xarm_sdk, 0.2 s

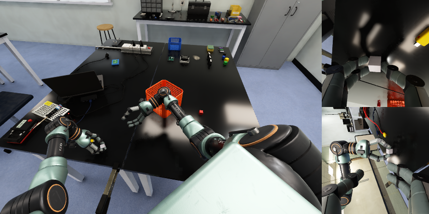R 556 -152 139, 9 94 -32, -11 -31 -94, 44, tips 0 -31 145, 12 30 147, -12 30 147. L 575 14 21, -22 -41 -88, 95 -31 -9, 21, tips 0 18 146, 12 -21 147, -12 -18 147. Camera 118 -47 699, 55 -39 -74, -58 -81 0
right.set_servo_cartesian([555.9, -152.2, 139.2, -108.9, 4.5, -7.0])
right.set_gripper_position(294)
right.move_thumb(0.0, -30.7, 145.0)
right.move_index(11.5, 29.9, 147.1)
right.move_middle(-11.5, 29.9, 147.1)
left.set_servo_cartesian([574.6, 14.5, 21.0, -174.0, 27.4, 74.5])
left.set_gripper_position(142)
left.move_thumb(0.0, 18.5, 145.8)
left.move_index(11.5, -21.3, 147.5)
left.move_middle(-11.5, -18.0, 147.1)

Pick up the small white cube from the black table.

right.set_servo_cartesian([556.5, -152.1, 139.0, -108.9, 4.5, -7.0])
right.move_thumb(0.0, -30.9, 145.1)
right.move_index(11.5, 29.6, 147.1)
right.move_middle(-11.5, 29.6, 147.1)
left.set_servo_cartesian([575.3, 14.4, 19.2, -174.2, 27.5, 74.5])
left.set_gripper_position(113)
left.move_thumb(0.0, 18.5, 144.8)
left.move_index(11.5, -14.8, 146.3)
left.move_middle(-11.5, -18.0, 146.1)
